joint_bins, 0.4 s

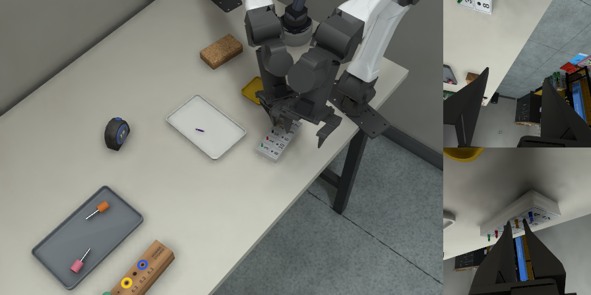R joints 69 43 71 30 89 0, 259 223 34, 20 56 -80, -94 35 1, 18. L joints -11 -25 121 54 95 8, 298 354 147, 48 18 -86, -35 94 0, 75. Camera 814 806 1120, -30 -47 -83, -79 61 -5

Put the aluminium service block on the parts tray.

128 128 128 128 128 128 0 128 128 128 128 128 128 255
